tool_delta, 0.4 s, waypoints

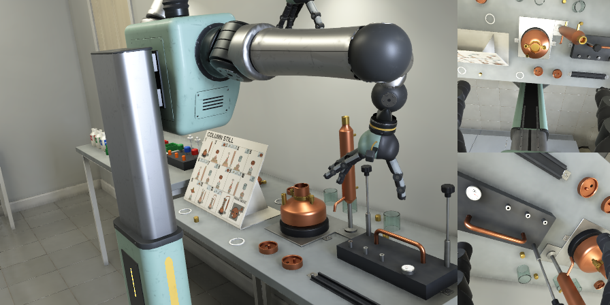R 303 416 1108, -16 97 19, -89 -22 41, 126, tips 0 -76 145, 23 103 129, 0 74 147, -23 103 129. L 225 46 1501, 0 100 0, 54 0 -84, 126, tips 0 76 145, 23 -102 129, 0 -74 147, -23 -101 131. Base. Camera 674, -3 26 97, 99 11 0

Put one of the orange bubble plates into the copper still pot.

R478540554509512449500t500500500i500500500r500500500 L500500500t500500500i500500500r500497498 B500500500
